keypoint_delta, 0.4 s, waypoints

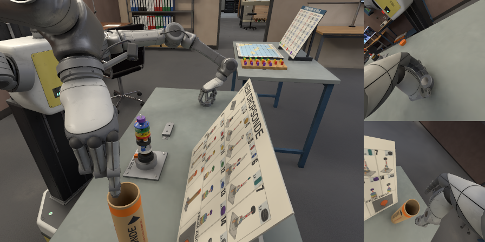R -118 253 268, 0 100 0, 32 0 -95, 48, tips 11 7 134, 16 95 135, 7 47 80, -11 43 71. L 138 550 1110, 0 100 0, 93 0 37, 37, tips 14 -25 134, 26 -78 135, 7 -78 135, -11 -44 68. Base. Camera 566, -1 52 86, 100 1 0

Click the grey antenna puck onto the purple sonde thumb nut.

R499500499503500497500500506t500500500i500500500m499500500r500500500 L499495500487499494514499506t502480495i499511498m499510497r500499495 B500500500
